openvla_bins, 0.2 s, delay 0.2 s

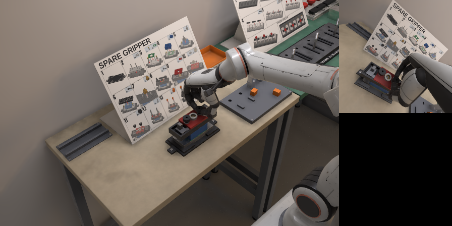R 100 -5 1265, 3 74 67, -66 -49 57, 9, tips 24 44 155, 26 85 157, 9 64 98, -14 60 88, -31 58 79. Base. Camera 942, -4 -74 -67

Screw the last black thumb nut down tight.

128 128 128 128 128 128 26 120 130 128 137 127 128 128 128 128 128 128 128 128 128 128 128 128 128
